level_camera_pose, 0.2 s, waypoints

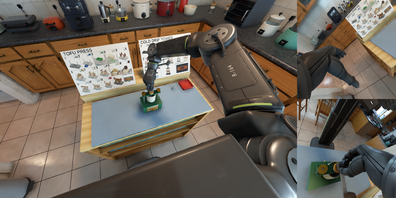R 18 462 416, 0 100 0, -35 0 -94, 21, tips 14 21 105, 20 54 105, 5 54 105, -8 36 47, -18 35 43. L -546 279 44, 0 100 0, 29 0 -96, 81, tips 13 10 103, 18 -89 104, 3 -89 105, -11 -90 102, -24 -88 86. Base. Head -17 54. Camera 1465, 0 81 58, 100 0 0
R504616354500600500465500406021t500500500i500500500m500500500r500500500l500500500 L364570261500600500529500404081t500500500i500500500m500500500r500500500l500500500 B500500500 E500500

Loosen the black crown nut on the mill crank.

R505615354500600500454500411022t500498500i500501500m500501500 L363570261
